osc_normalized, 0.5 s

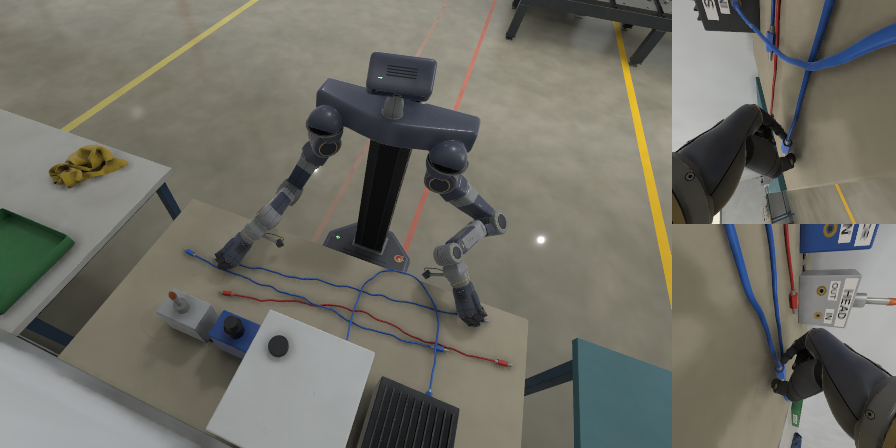R 536 -398 13, 12 -73 -67, 99 16 1, 15, tips 15 25 125, 15 68 126, 6 43 74, -10 40 66, -22 39 60. L 398 465 12, -10 74 -66, -99 -14 0, 13, tips 15 -28 124, 15 -67 125, 7 -44 74, -10 -40 66, -21 -39 59. Base. Camera 945 148 1058, -55 -19 -81, -37 93 4

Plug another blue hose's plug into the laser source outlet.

[0.003, -0.002, 0.007, 0.000, 0.000, 0.000, 1.00, 0.000, 0.062, -0.003, 0.004, -0.073, -0.001, 0.000, 0.000, 0.000, 0.000, 0.000, 0.000, 0.000, 0.000, 0.000, 0.011, -0.001, 0.010, 0.000, 0.000, 0.000, 1.00, 0.015, -0.139, -0.055, 0.022, 0.138, -0.060, 0.001, 0.000, -0.024, 0.001, 0.001, -0.025, 0.006, -0.007, -0.021, 0.000, 0.000, 0.000]
